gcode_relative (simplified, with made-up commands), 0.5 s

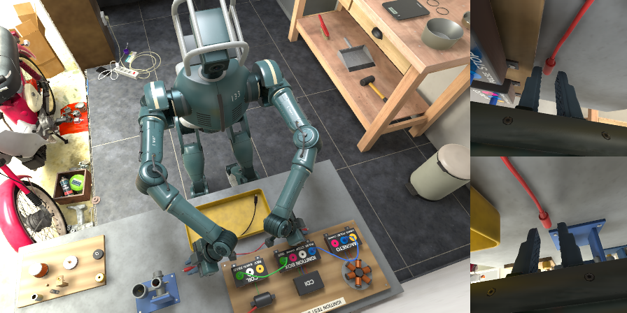R 596 -237 20, 2 -62 -78, 100 2 1, 24. L 579 186 13, -1 62 -79, -100 -3 -1, 19. Base. Camera 806 -147 1050, -49 15 -86, 28 96 1

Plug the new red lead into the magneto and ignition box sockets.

T1 G91 G1 X-0.4 Y-0.9 Z-14.8
T2 G91 G1 X0.0 Y1.1 Z-8.1
